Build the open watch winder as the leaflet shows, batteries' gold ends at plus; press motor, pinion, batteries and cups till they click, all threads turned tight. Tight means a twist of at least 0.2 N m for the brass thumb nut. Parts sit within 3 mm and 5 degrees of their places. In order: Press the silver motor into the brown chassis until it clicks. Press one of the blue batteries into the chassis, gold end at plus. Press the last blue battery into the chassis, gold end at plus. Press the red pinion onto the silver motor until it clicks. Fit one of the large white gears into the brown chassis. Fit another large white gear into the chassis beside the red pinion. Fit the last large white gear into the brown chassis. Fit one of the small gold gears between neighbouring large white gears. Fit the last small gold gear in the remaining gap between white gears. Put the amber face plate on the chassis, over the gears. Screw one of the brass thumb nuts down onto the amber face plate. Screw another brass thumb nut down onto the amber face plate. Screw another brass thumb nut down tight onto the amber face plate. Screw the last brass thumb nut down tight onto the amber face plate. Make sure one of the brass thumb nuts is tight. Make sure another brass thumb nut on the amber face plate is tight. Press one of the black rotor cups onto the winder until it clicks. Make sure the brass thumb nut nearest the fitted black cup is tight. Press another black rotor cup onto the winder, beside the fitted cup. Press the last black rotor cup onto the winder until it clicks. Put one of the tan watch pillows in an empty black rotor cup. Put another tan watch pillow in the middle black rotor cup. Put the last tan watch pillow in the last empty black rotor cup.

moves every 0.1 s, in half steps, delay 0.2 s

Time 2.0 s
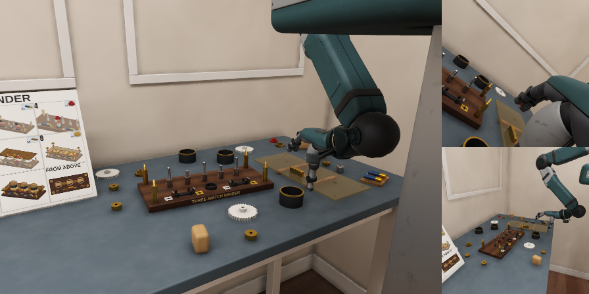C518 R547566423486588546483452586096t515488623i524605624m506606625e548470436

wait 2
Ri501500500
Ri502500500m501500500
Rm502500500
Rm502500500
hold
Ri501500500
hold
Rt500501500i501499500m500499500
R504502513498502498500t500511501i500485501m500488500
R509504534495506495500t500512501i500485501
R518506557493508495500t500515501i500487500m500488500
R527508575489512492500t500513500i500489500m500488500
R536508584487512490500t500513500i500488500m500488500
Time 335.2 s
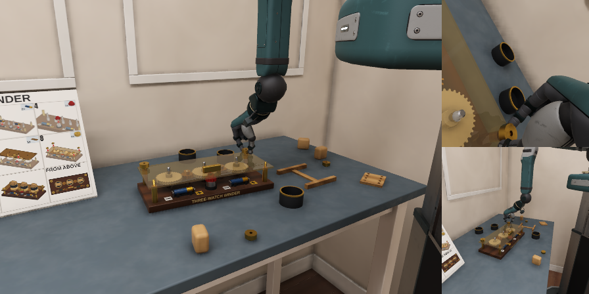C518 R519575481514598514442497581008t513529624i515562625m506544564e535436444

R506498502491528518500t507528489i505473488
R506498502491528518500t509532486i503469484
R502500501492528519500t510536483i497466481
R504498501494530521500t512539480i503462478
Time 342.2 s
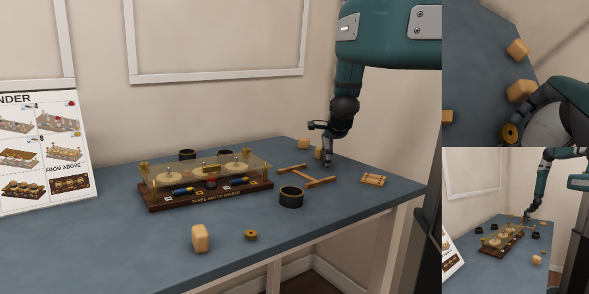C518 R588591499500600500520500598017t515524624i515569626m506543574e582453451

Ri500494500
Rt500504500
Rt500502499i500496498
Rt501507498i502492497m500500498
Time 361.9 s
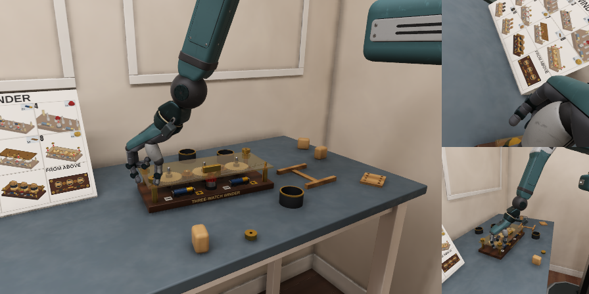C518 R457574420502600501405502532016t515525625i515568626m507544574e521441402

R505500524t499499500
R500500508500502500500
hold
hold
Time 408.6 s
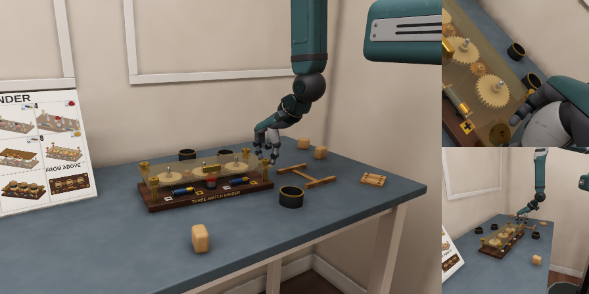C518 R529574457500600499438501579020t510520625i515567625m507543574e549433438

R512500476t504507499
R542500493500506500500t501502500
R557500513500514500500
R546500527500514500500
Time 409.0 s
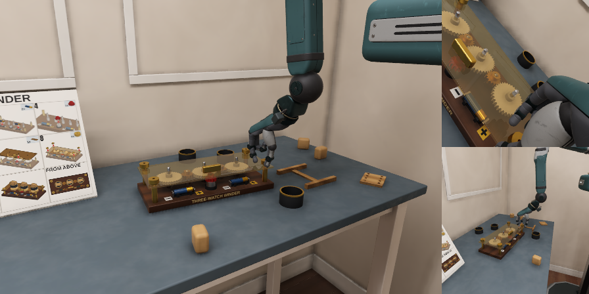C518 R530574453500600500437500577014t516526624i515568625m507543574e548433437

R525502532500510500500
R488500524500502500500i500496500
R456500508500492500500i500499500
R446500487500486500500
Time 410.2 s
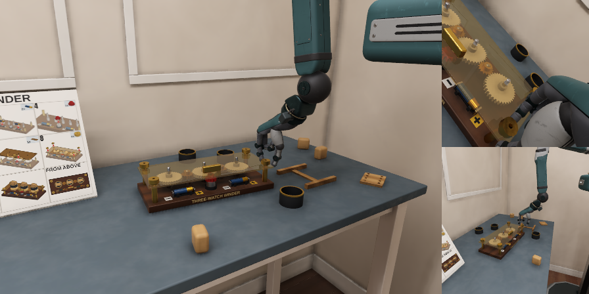C518 R535574456500600500441500581016t516526624i515571626m507543574e552433439

R456500508500492500500i500499500
R446500487500486500500
R451498473500486500500
R480498472t505507500
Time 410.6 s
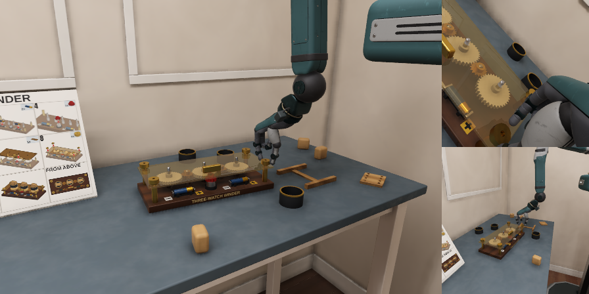C518 R529574457500600499438501578020t511520624i516568625m507543574e549433438

R512500476t504508500
R544502492500506500500t501502500
R558500511500514500500
R545500529500514500500
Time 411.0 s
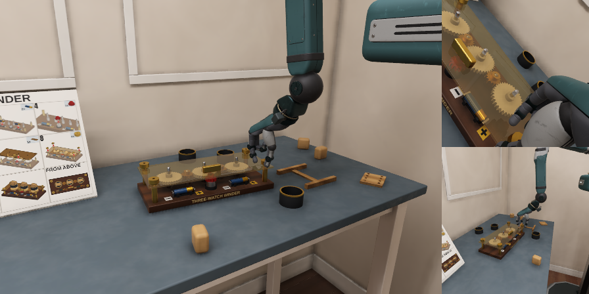C518 R530574453500600500437500577013t516527624i516568625m507543574e548433437

R523502533499510499500
R488500524500502500500i500496499
R456498508500492500500
R446500487500486500500
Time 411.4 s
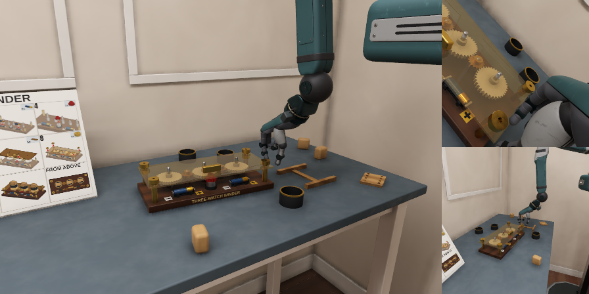C518 R534574459500600499442500582014t516526624i516568625m507543574e552433440

R453500471500486500500t501501500i500500501
R479498469501492501500t505507500
R512498476t504508499
R542500493500508500500t501502500
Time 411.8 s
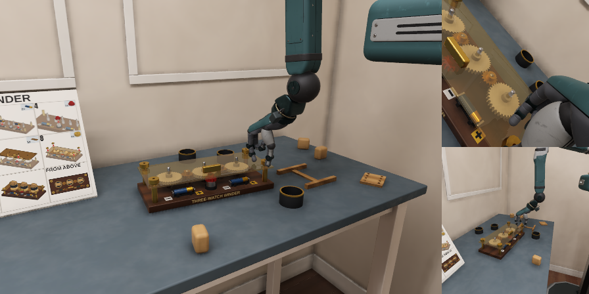C518 R526574454500600500435500576016t515524625i516568626m507543574e547433436

R557500513500514500500
R545502529500514500500t499499500
R523502531499510499500i499495499
R486500523500500500500i499496499
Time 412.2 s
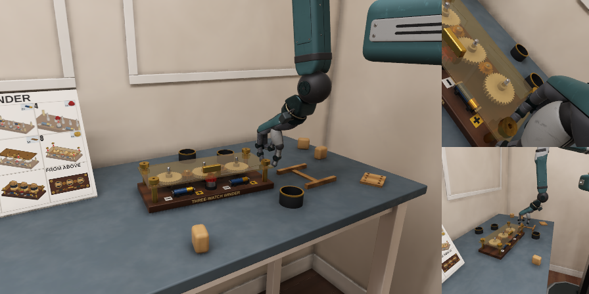C518 R535574456500600500441500581015t516526625i515571626m507543574e552433439

R456500508500492500500i500499499
R446500487500486500500
R454498476500486500500
R493498485501496501500t506507499
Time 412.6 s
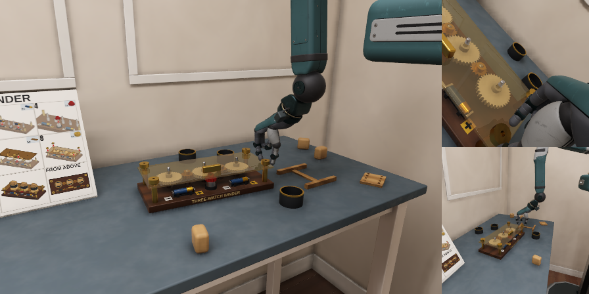C518 R529574457501600499438501578020t510520625i515567625m507543574e549433438

R528500499500506500500t504508499
R531500502499508501500t502505499
R514500502
R503500500t499500500
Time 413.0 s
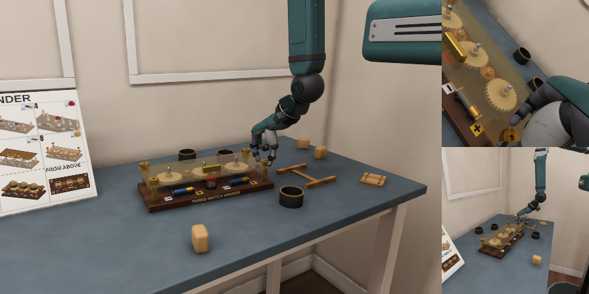C518 R531574456500600499439500579013t516527624i515567625m507543574e549433438

Rt499498500
R503500500500500500500
R517500497500502500500
R530500495500504500500
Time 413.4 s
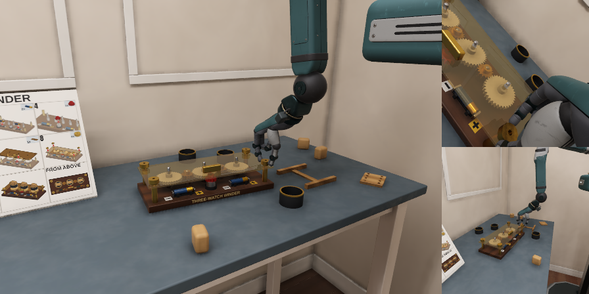C518 R531574456500600500439500579014t516526624i515567625m507543574e550433438

R527500509500506500500
R515500522500506500500
R485500522500500500500
R456500508500492500500
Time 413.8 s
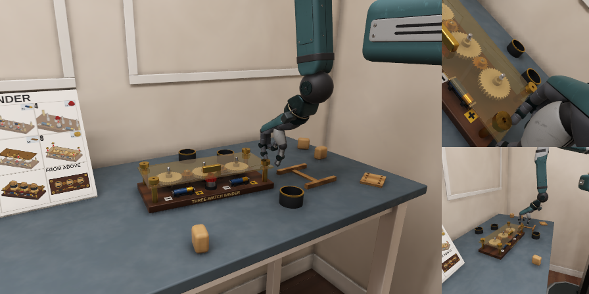C518 R536574457500600500442500582015t516526624i515568625m507543574e553433440

R445500489500486500500
R451500473500486500500
R478498471t504507500
R512500476t503508500
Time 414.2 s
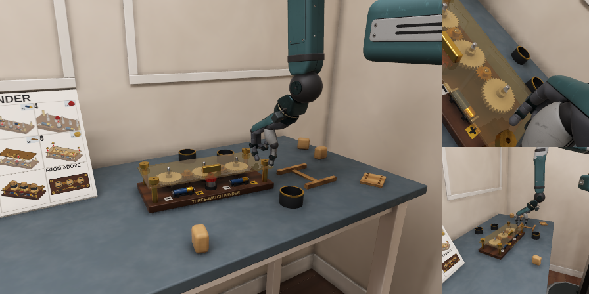C518 R527574456500600500436501577020t513520624i515568625m507543574e548433436

R544500492500508500500t501503500
R558500511500514500500t499500500
R543500527500514500500t499499500
R523502531500510500500
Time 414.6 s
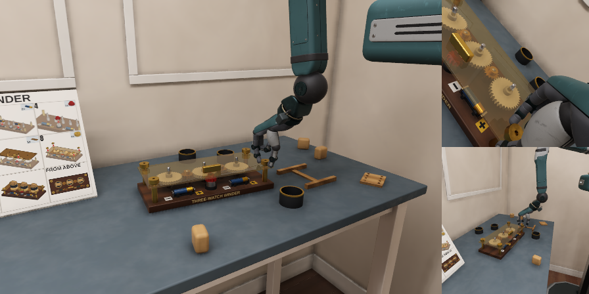C518 R533574454500600500439500579016t516527624i515573626m507543574e550433438

R488500524500500500500i500496500
R458500509500492500500i500499500
R446500487500486500500
R453498471500486500500
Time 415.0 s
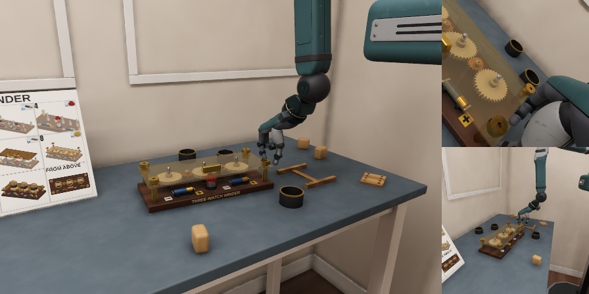C518 R531574459500600500440500580015t514525625i515568625m507543574e551433439

R478498471t506506499
R511500477t505508499
R544500492500508500500t501502500
R558500511500514500500
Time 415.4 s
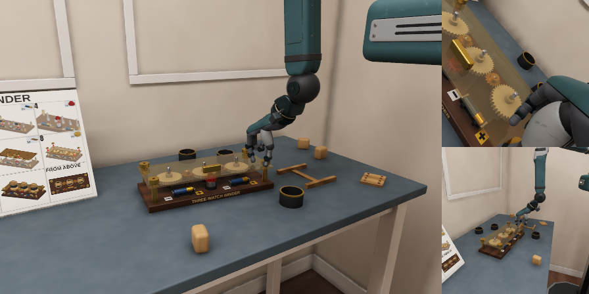C518 R527574453500600500435500576014t516526624i516568625m507543574e547433436

R545500529500514500500
R525502532500510500500
R486500523500500500500i500496500
R456500508500492500500i500499500
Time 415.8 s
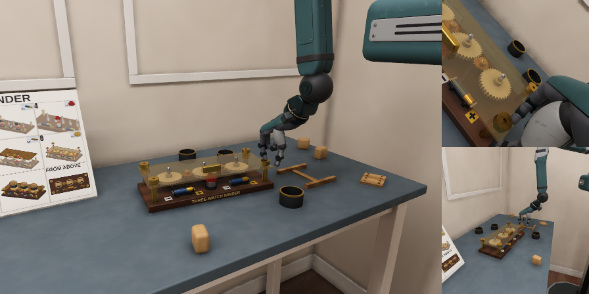C518 R536574458500600500442500582015t515526624i515569625m507543574e552434440

R446500487500486500500
R451500473500486500500
R478498471
R512500476t504507499
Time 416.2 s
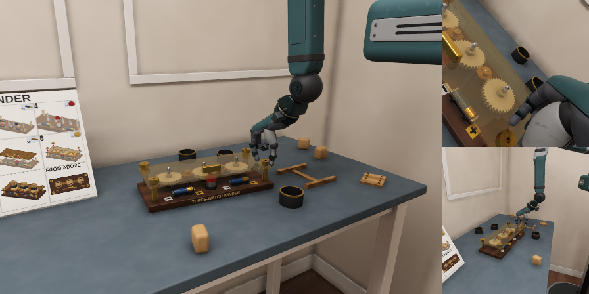C518 R526574456500600500436501577020t513520625i516568625m507543574e547433436

R544500492500508500500t501502500
R558500511500514500500
R545500529500514500500
R525502532500510500500
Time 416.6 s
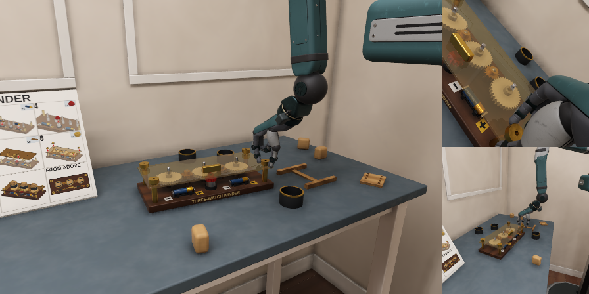C518 R533574454500600500439500579017t516526625i516573626m507543574e550433438

R486500523500500500500i499496499
R456500508500492500500i499499500
R445500489500486500500
R453498474500486500500
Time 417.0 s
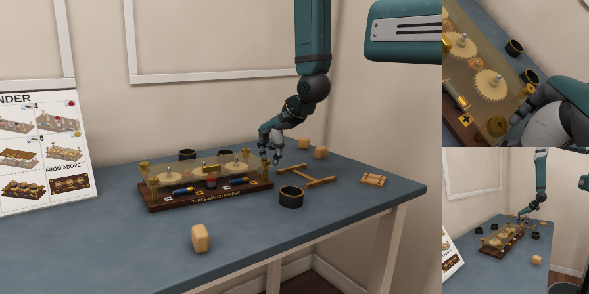C518 R531575458500600500440500580016t514525625i515568625m507543574e551434439

R480498472t505507499
R512500476t503508499
R542500490500506500500t501502499
R554500510500512500500
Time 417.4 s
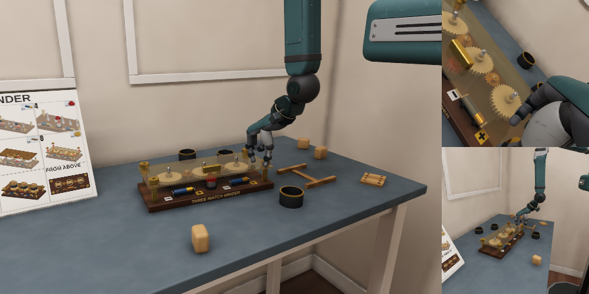C518 R527574453500600500435500576014t515526624i515568626m507543574e547433436

R523500516t499499500
R492502512500500500500i501494499
R483500506
hold
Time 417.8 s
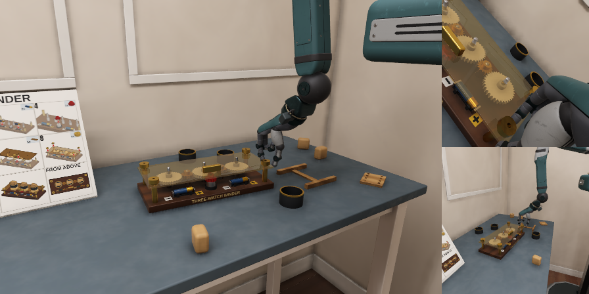C518 R532574455500600500439500579015t515526624i515569626m507543574e550434438

Ri500499500
Ri499500500
R500500500501498499500t500498500i499503500
R499500499507488496500i500503500
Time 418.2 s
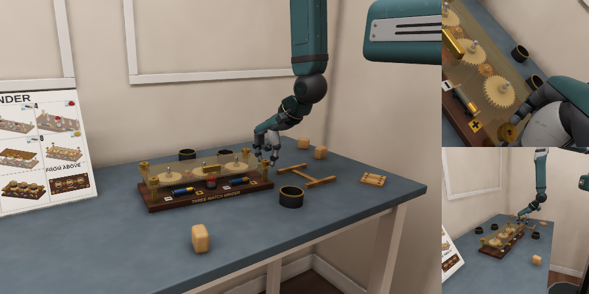C518 R531574456500600500439500579014t515526624i516567625m507543574e550434438

R500500497513480493500i500502500
R498500496515474490500
R498500496518474490500
R498502496518474490500
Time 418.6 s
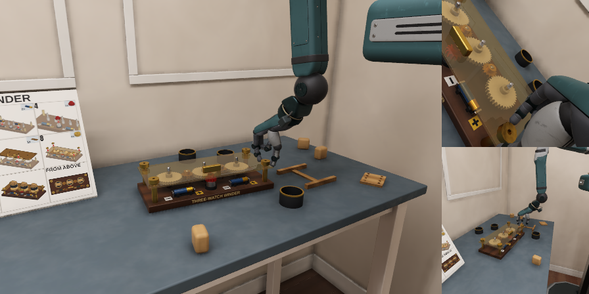C518 R531574456505600508429498570017t515524624i515570625m507543574e549434437

R498502496518474490500
R498502496518474490500
R498500496518474490500
R498500496518476490500
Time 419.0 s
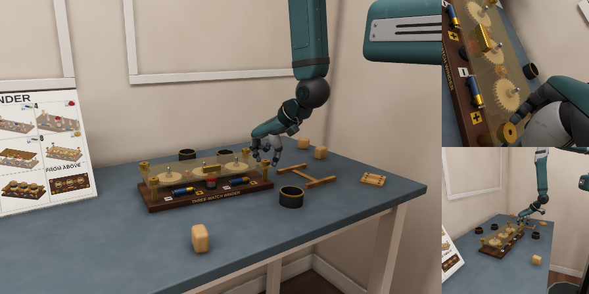C518 R531575455509597523416495554017t515524624i515570625m507543574e547436437

R500502494518476490500
R501502496520476488500
R500502497518478490500
R499502499511486494500
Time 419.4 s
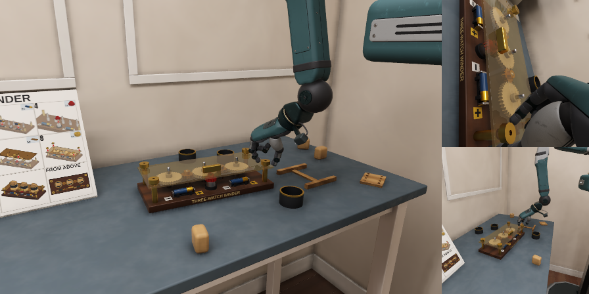C518 R531575455512592539407496537017t515524624i515570625m507543574e545438436

hold
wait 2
Rt500505500i500495500
hold
Rt500505500i500495500
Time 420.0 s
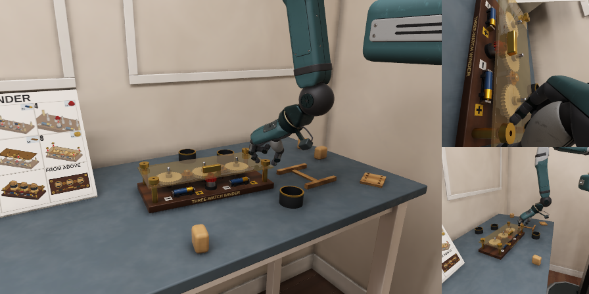C518 R531575455511589544405497532017t515524624i515570625m507543574e545440436

Rt500505500i500495500
Rt500499500i500494500
Rt501505499i501494499
Rt501511497i502489496m500500497
Rt502517495i503485494
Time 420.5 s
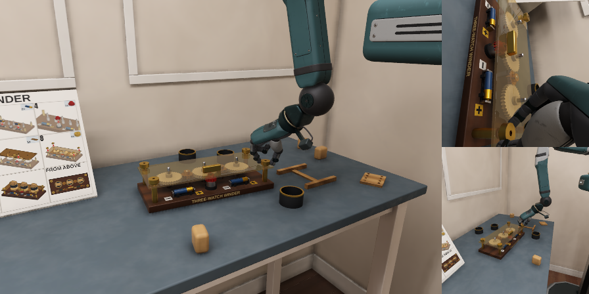C518 R530575455511589544405497532010t515528625i515564626m507543574e544440436

Rm500500497
Rt501516495i502484495m500500497
Rm500500497
Rm500500497
hold
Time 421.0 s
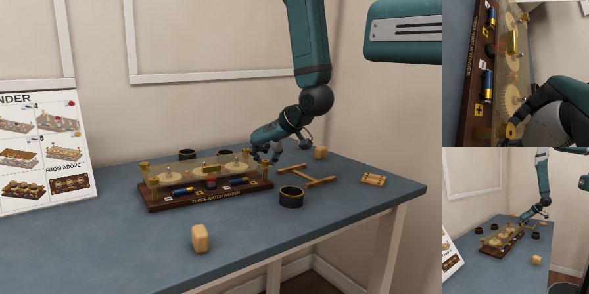C518 R531575455512589544405497532008t515530624i515563625m507543570e545440436

R500498500497504500500m500500497
R500498500492510503500
R500498503487514505500
R500496503486514506500m500501497
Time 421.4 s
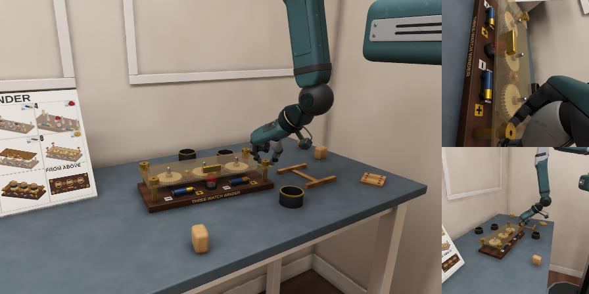C518 R531575455512591541406497535008t514530624i515563625m507543566e545439436

R500496503485518507500
R502498504483522509500
R502498504482524510500
R502498504482526510500
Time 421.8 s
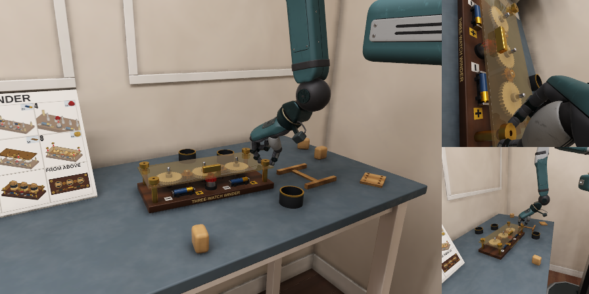C518 R531575455512595528412497547009t514530624i515563625m507544563e546437436

R502498504483526512500
R502498504482528513500
R503498503486524512500
hold
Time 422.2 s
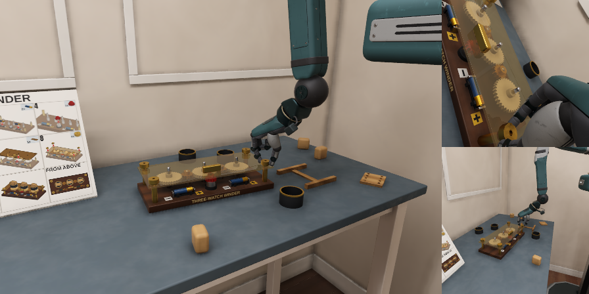C518 R531575455507599513423497564009t514530624i515563625m507544563e548435437

Rt504516496
hold
hold
hold
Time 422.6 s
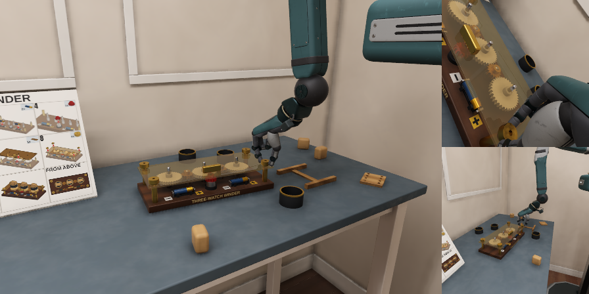C518 R531575455505599511427496568009t514530624i515563625m507544563e548435437

hold
hold
R501498499
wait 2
R501498501493514507500
R503498503488526513500
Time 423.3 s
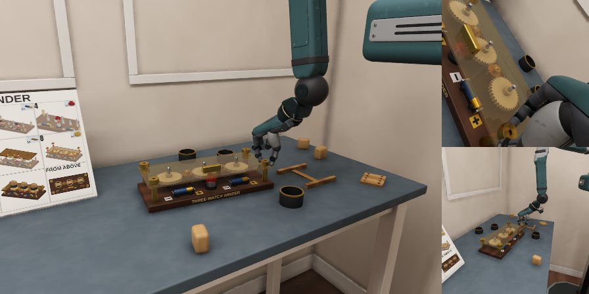C518 R531575455505599511427496568009t515530624i515563625m507544563e548435437

R504498501486528514500
R504498501488526516500
R504500501489526514500
R504500501490526516500
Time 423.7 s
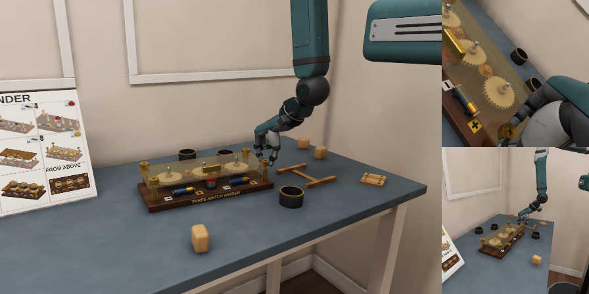C518 R531575456496600501442497581009t515530624i515563625m507544563e549435438

R504500501491526519500
R504500501491526519500
R503500500495518511500
hold
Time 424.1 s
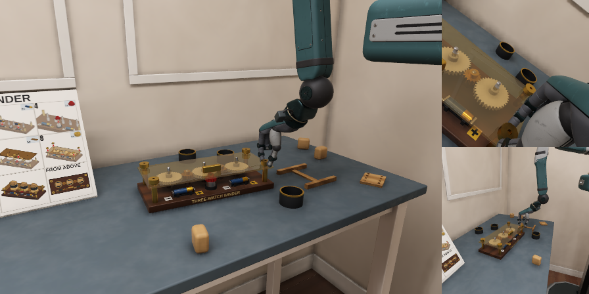C518 R531575456483598496459497591009t515530624i515563625m507544563e550437440

hold
R501500499496510507500
R504500498493520516500
R504500498495520517500
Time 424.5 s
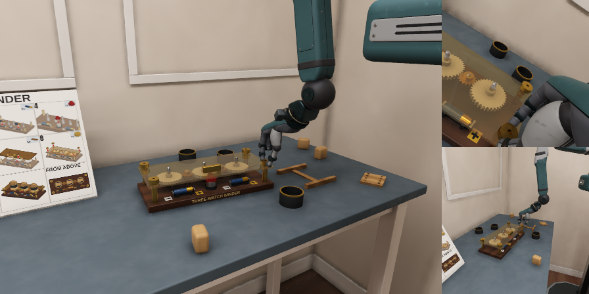C518 R531575456479598495464497593009t515530624i515563625m507544563e551437440

R504500498498516514500
R503500500496516513500
R504500498495516514500
R504500498496518518500
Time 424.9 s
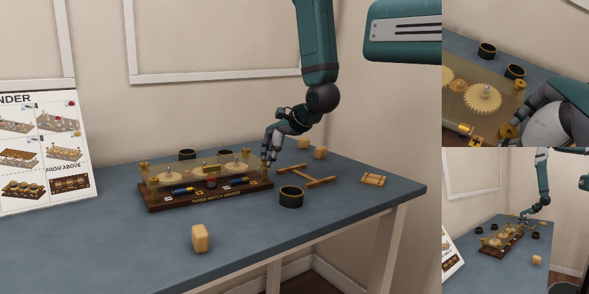C518 R531575456467594496478497597009t515530624i515563625m507544563e551440441

R504500498498520520500
R504500498499514516500
hold
hold
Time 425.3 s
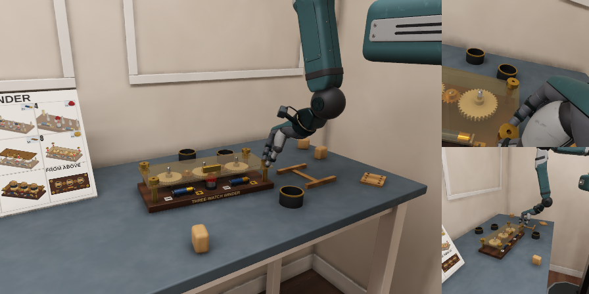C518 R532575456455589499490497599009t515530624i515564626m507544563e551444442

Rt502512497i502488497
Rt501504499i501496499
Rt500499500i500501500
Rt500497500i500503500
Rt500495500i500504500
Rt500494500i500505500m500499505
Rt500496500m500500506
